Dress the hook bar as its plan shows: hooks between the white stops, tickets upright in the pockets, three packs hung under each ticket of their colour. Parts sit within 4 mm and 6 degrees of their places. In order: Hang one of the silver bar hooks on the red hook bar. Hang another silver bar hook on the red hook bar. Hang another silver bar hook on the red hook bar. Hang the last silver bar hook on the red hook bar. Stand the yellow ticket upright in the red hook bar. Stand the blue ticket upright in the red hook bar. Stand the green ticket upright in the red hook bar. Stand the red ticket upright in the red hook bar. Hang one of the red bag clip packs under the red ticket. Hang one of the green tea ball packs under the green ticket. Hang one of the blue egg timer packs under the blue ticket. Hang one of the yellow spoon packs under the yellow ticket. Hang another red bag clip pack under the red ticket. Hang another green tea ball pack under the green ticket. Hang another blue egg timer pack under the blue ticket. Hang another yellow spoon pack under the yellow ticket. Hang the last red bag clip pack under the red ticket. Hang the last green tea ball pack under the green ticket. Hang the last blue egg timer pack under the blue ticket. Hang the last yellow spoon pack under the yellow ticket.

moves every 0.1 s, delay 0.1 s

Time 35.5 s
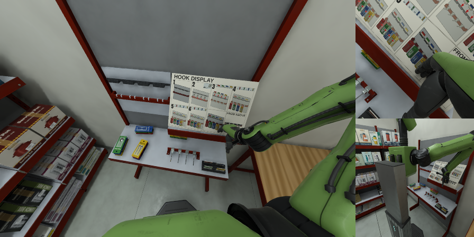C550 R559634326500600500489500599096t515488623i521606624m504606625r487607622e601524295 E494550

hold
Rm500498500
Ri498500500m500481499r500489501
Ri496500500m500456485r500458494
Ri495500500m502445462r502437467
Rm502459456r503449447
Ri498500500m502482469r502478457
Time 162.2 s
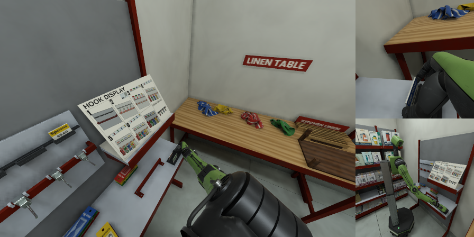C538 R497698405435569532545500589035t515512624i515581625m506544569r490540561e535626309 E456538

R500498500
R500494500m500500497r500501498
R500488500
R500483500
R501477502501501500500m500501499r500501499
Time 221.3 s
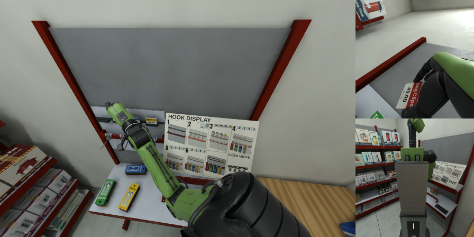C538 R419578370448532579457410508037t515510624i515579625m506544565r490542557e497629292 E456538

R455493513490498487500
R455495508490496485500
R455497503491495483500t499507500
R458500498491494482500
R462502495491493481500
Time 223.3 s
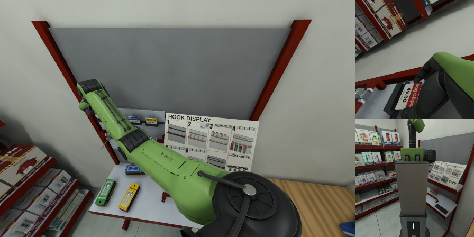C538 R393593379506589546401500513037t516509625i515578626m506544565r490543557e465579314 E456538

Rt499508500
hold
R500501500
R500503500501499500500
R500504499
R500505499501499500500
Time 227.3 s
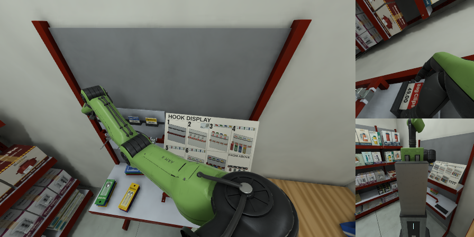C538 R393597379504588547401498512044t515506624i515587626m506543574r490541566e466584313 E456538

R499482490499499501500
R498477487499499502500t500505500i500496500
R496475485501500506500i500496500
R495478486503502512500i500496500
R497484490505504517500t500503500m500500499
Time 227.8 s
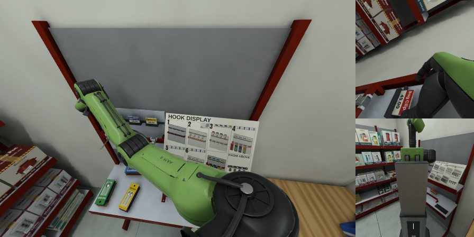C538 R392587373498588548401491512041t515509624i515586626m506543574r490541566e464585310 E456538

R501489495506505520500i500498500m500500498r500500499
R508493500507507521500t500500501i500499500m500500501r500500501
R515495503507507522500t500499500m500500501
R523496503508508522500
R529497503509508521500
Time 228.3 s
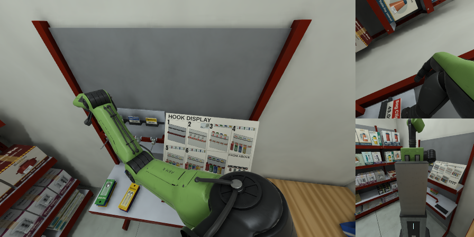C538 R395582372473576559413454519039t515510624i515584626m506543574r490541566e472605303 E456538

R535497501510507520500
R539497499510507519500
R542497495510506518500
R544497490511504517500
R545497485512503515500
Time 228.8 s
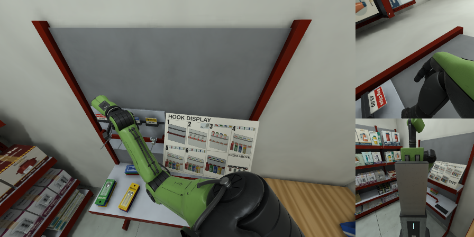C538 R414579371457551575438423517040t515509624i515584626m506543574r490541566e491624295 E456538

R546496480512502514500
R545495475512500512500
R542495471511498511500
R538495468511496510500
R533494466511495508500
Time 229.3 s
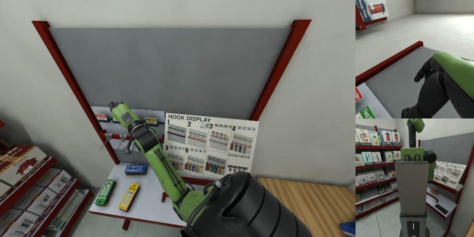C538 R437575359448523582459409499040t515509624i515584626m506543574r490541566e517636286 E456538

R527494467509495506500
R521495471507494504500
R514497478505495503500
R509499485503497502500
R504500493
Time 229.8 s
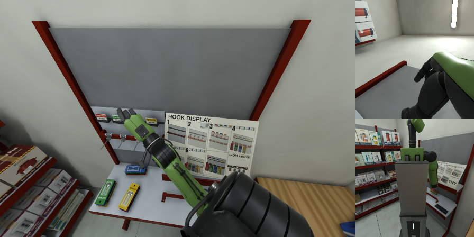C538 R449572343439506579468407483040t515509624i515584626m506543574r490541566e534638281 E456538

hold
hold
hold
hold
B500500503
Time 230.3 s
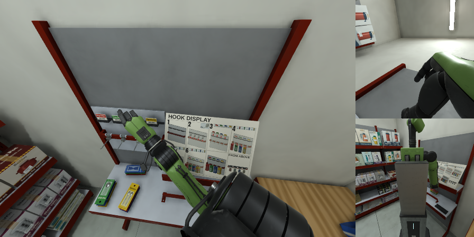C538 R449572342439506579469407482040t515509624i515584626m506543574r490541566e535638280 E456538

B500500508
B500500515
B500500522
B500500529
B500500534
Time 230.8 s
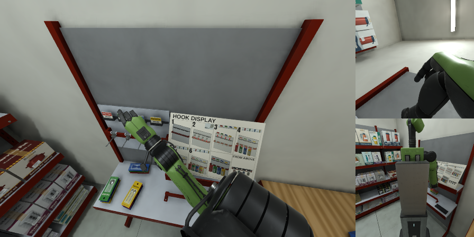C538 R449572342439506579469407482040t515509624i515584626m506543574r490541566e535638280 E456538

B500500540
B500500545
R500500500500499500500 B500500551
B500500556
B500500560
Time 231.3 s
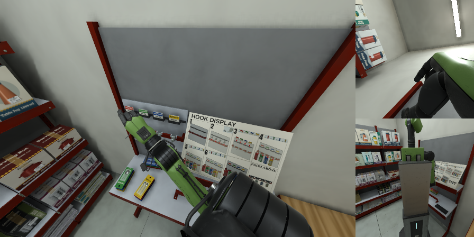C538 R449572342438506578469407482040t515509624i515584626m506543574r490541567e536638281 E456538

B500500564
B500500569
B500500573
B500500576
B500500579
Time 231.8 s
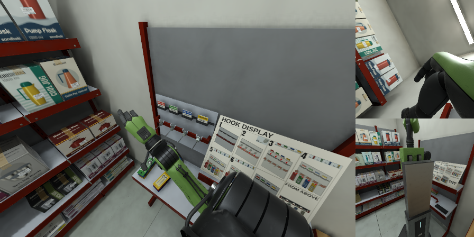C538 R449572342438506578469407482040t515509624i515584626m506543574r490541566e538638280 E456538

B500500582
B500500584
B500500585
B500500586
B500500588
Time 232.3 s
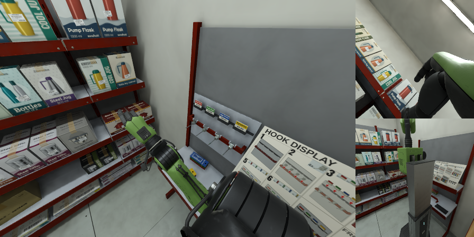C538 R449572342438506578469407482040t515509624i515584626m506543574r490541567e536638281 E456538

B500500588
B500500587
B500500586
B500500585
B500500584
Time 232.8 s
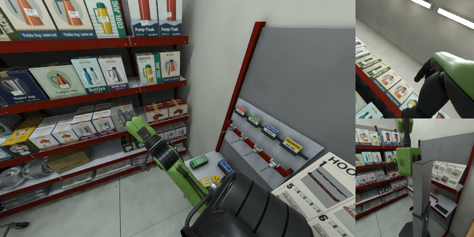C538 R449572342438506578469407482040t515509624i515584626m506543574r490541566e538638280 E456538

B500500582
B500500579
B500500576
B500500572
B500500568
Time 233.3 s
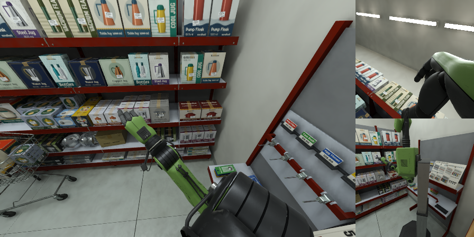C538 R449572342438506578469407482040t515509624i515584626m506543574r490541566e536638281 E456538

B500500564
B500500559
B500500555
B500500549
B500500545
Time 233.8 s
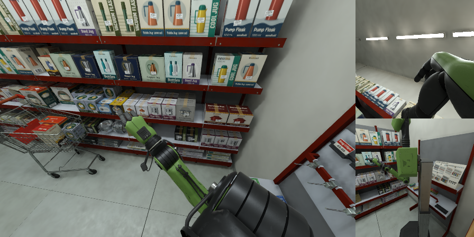C538 R449572342438506578469407482040t515509624i515584626m506543574r490541566e536638281 E456538

B500500539
B500500533
B500500526
B500500520
B500500514
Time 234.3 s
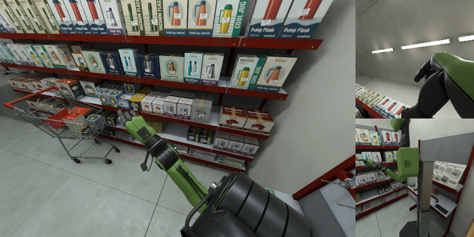C538 R449572342438506578469407482040t515509624i515584626m506543574r490541566e536638281 E456538

B500500508
B501500502
B503500496
B506500490
B509500484
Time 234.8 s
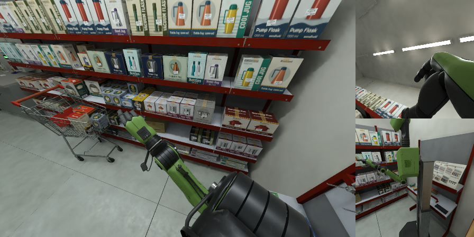C538 R449572342438506578469407482040t515509624i515584626m506543574r490541566e536638281 E456538

B513500479
R499500501500501500500 B517499475
B520499470
B523499465
B526499461
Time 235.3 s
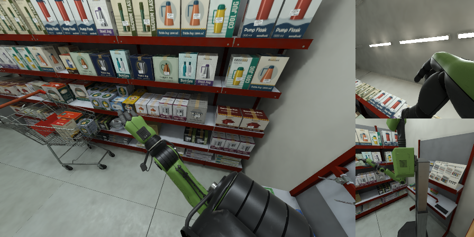C538 R449572342439506579468407482040t515509624i515584626m506543574r490541566e535638281 E456538

B529499456
B532498452
B535498447
B538498445
B540498441
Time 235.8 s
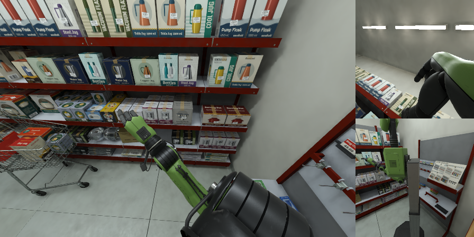C538 R449572342439506579469407482040t515509624i515584626m506543574r490541566e535638281 E456538

B542497436
B545497431
R501500500 B547497430
B549496427
B551496423
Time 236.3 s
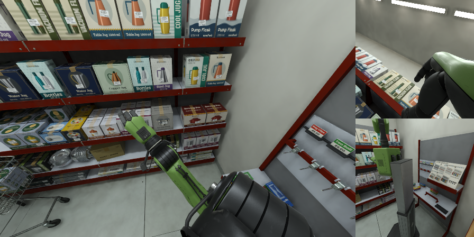C538 R449572342439506579469407482040t515509624i515584626m506543574r490541566e535638281 E456538

B552496422
B553496421
B555495418
B556495416
B556495416
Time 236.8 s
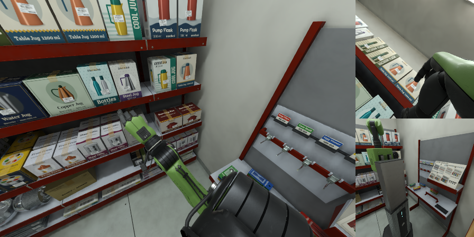C538 R449572342439506579469407482040t515509624i515584626m506543574r490541566e535638281 E456538

B557495415
B558495414
B558495413
B558495413
B557495414
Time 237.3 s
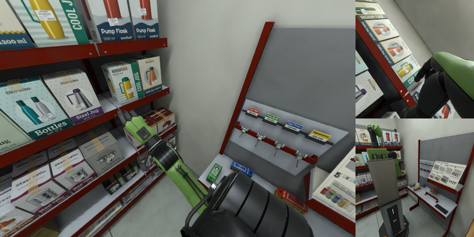C538 R450572342439506579469407482040t515509624i515584626m506543574r490541566e535638281 E456538

B557495414
B556495415
B556495416
B555495418
B553495421
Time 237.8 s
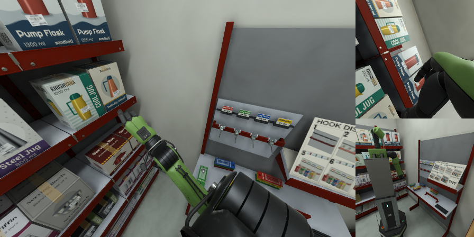C538 R450572342439506579469407482040t515509624i515584626m506543574r490541567e535638281 E456538

B552495423
B550495426
B549496430
B547496434
B544496437
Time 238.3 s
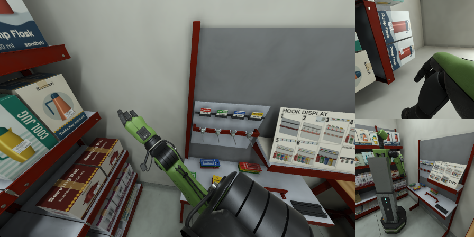C538 R449572342439506579469407482040t515509624i515584626m506543574r490541566e535638280 E456538

B542497440
B539497446
B537497449
B535498453
B532498459
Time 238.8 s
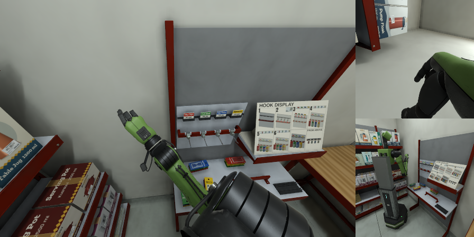C538 R449572342439506579469407482040t515509624i515584626m506543574r490541567e535638280 E456538

B529499463
B525499468
B522499472
B519499474
B516499480
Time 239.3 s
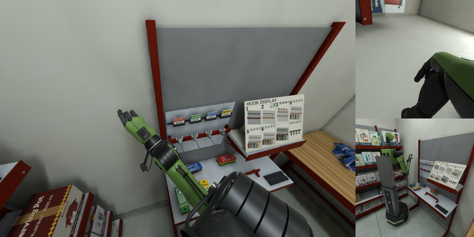C538 R449572342439506579469407482040t515509624i515584626m506543574r490541566e535638280 E456538

B513500484
B509500488
B506500491
hold
hold
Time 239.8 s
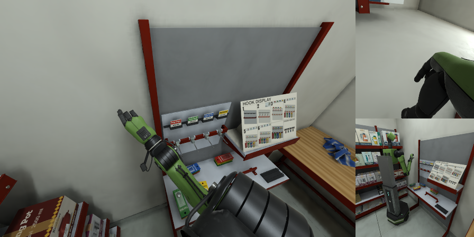C538 R449572342439506579469407482040t515509624i515584626m506543574r490541566e535638280 E456538

hold
hold
hold
hold
hold
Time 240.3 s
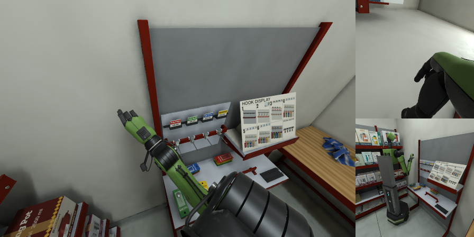C538 R449572342439506579469407482040t515509624i515584626m506543574r490541566e535638280 E456538

R500500500
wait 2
R500501500
R500506500e500506500
R500514500e500515500
R500522500e500521499
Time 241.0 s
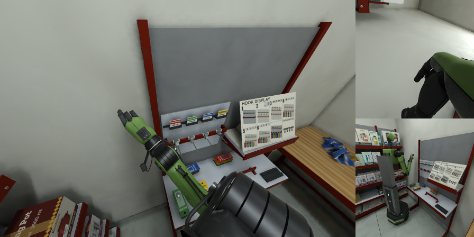C538 R449572342439506579469407482040t515509624i515584626m506543574r490541567e535638280 E456538

R500526500e502523497
R500527500e502522497
R500523500e501521499
R500520500e500521501
R500520500e499521501
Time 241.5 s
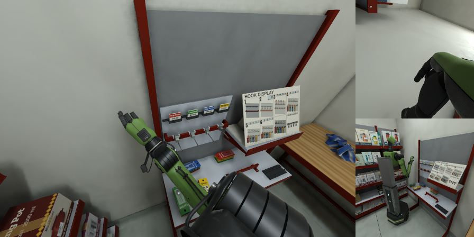C538 R449573342439506579469407482040t515509624i515584626m506543574r490541567e536640279 E456538

R500521500e500521500
R500518500e499520502
R500511500e497517505
hold
hold
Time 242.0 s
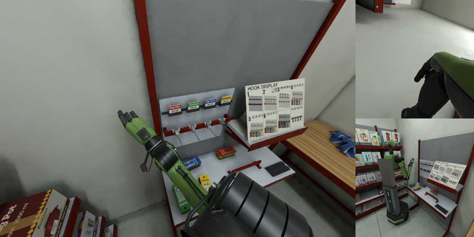C538 R449572342439506579469407482040t515509624i515584626m506543574r490541567e535638281 E456538

hold
hold
hold
R500505500499500499500
R501511501498499497500
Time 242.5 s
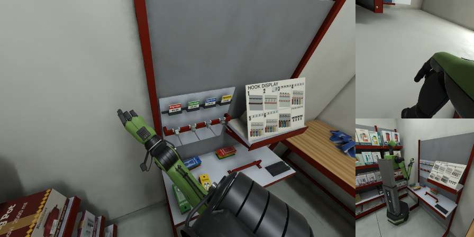C538 R449572342439506579469407482040t515509624i515584626m506543574r490541567e535638280 E456538

R503520501496499494500
R504530501495499492500
R506538501493498491500
R508544502492498489500
R510548502491499488500
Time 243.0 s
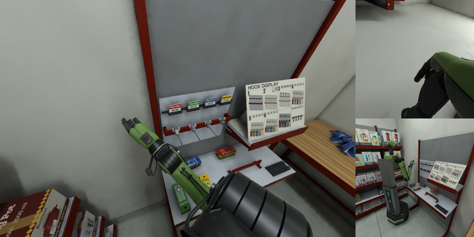C538 R452587343438521576457410490040t515509624i515584626m506543574r490541567e548636279 E456538

R512549502490499487500
R514549502490499487500
R516549502490499487500
R518549502490500487500
R520548502490501487500
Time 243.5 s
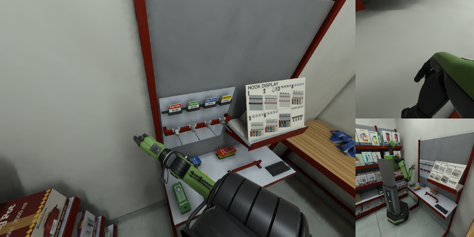C538 R459614344445547569437422504040t515509624i515584626m506543574r490541567e565630278 E456538

R523547503490501487500
R525546504491501488500
R527544505491502488500
R529543505491503487500
R530540506492503487500
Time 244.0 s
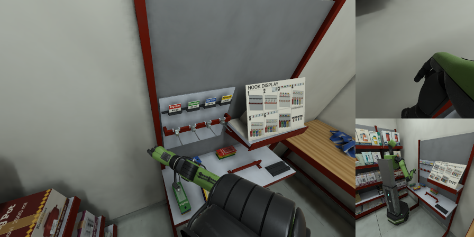C538 R473640345460569560422440518040t515509624i515584626m506543574r490541567e578621281 E456538

R531538508493504488500
R533536510493505488500
R535535511493505488500
R536532512494505489500
R537530513494506489500
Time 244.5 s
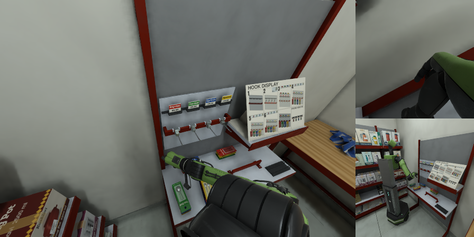C538 R491660350482583552413462531040t515509624i515584626m506543574r490541567e586613286 E456538

R539528514495507489500
R541527516496507489500
R542524518496508489500
R543522518497508489500
R543519519497508490500
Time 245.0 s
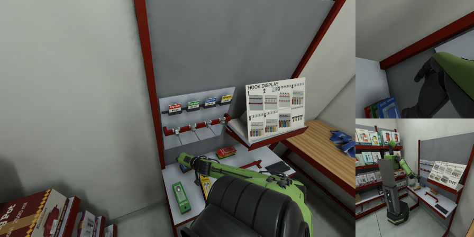C538 R516676360507589545412484546040t515509624i515584626m506543574r490541567e590605291 E456538

R542516519498509491500
R541513519499509491500
R540511518499509491500
R539509518500509492500
R539508518500509493500
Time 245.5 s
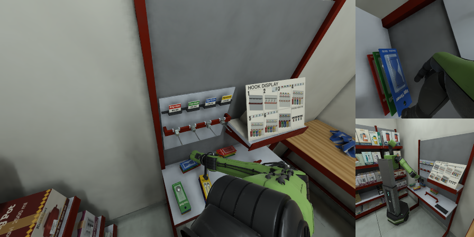C538 R537682368526588540419498558040t515509624i515584626m506543574r490541567e592600296 E456538

R539506518500509493500
R540505518500510493500
R542504518501510494500
R542503518501510494500
R542501517501511494500
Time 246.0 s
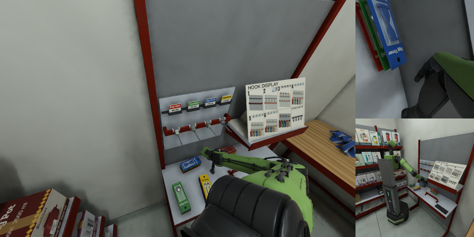C538 R562685379545583534432507573040t515509624i515584626m506543574r490541567e592597299 E456538

R540500516502511495500
R537499514502510496500
R535499513502510496500
R533498512502509497500
R530498511502509498500
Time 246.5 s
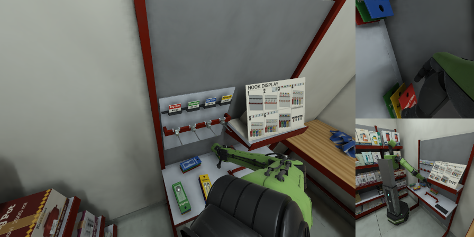C538 R581685385555579528446509584040t515509624i515584626m506543574r490541567e591596301 E456538

R528496512503509498500
R527496512503510499500
R524496512503510501500
R521497512504509502500
R515497511503507502500
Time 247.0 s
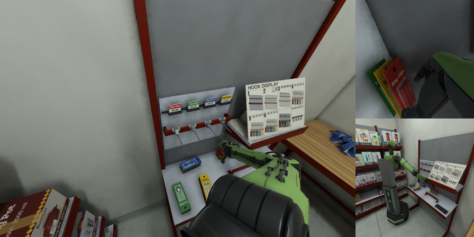C538 R597683391560577521463503593040t515509624i515584626m506543574r490541567e588598303 E456538

R510497509503505502500
R505498505
R501499502
hold
hold
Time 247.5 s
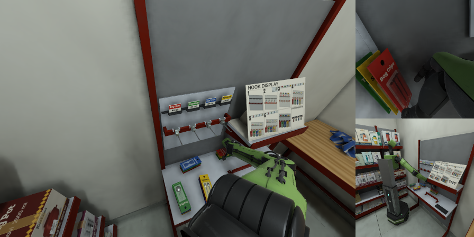C538 R599683394559578521467500594040t515509624i515584626m506543574r490541567e587599304 E456538

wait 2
R500503501
R499507502500500501500
R499510503
R499511504500501501500
R499510503
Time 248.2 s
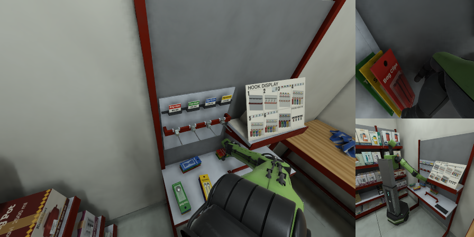C538 R599687395559578520468500595040t515509624i515584626m506543574r490541567e583603304 E456538

R498509502
R499506502
R499505501
hold
R500501500500500500500
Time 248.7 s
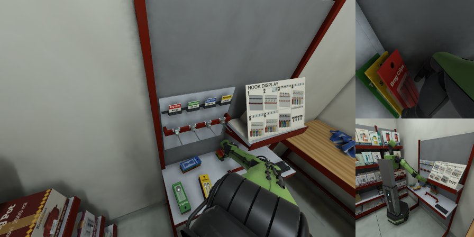C538 R598690396558579520468500595040t515509624i515584626m506543574r490541567e579607305 E456538

hold
Rt500505500i500496500
R500499500
Rt500505500i500495500
Rt500504500i500495500
Rt500503500i500495500
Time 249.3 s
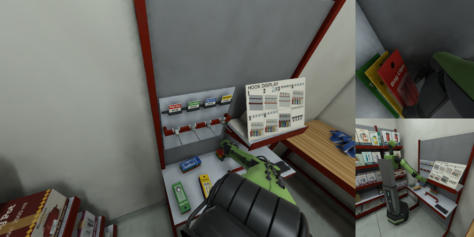C538 R598690396558579520468500595032t515514624i515580626m506543574r490541567e579607305 E456538

Rt500503500i500495500
Rt500504500i500495500
Rt500504500i500494500
Rt500499500i500494500
Rt500502500i500496499r500500499
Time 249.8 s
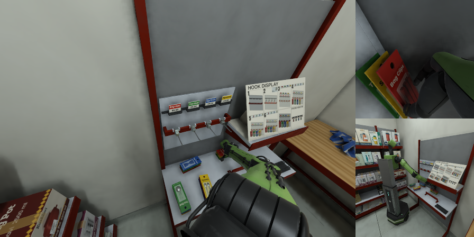C538 R599690396558579520468500595026t515517624i515574626m506543574r490541567e579607305 E456538

Rt501507499i501493498m500500498r500500498
Rt501512498i501491498m500500497r500500497
Rm500500497r500500497
Rm500500497r500500497
Ri501490498m500500497r500500497
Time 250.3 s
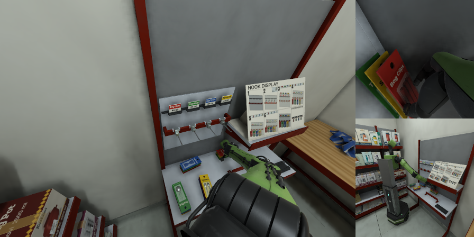C538 R599690396558579520468500595025t515518624i515573625m506543570r490541562e579607305 E456538

Rt500510499i501489498m500500497r500500497
Rm500500497r500500497
R500497500
R500492500t501507499i501493499m500500497r500501497
R502488497500500498500t500504499i500495499m500501498r500501498
R503486492499499496500m500501499r500501500
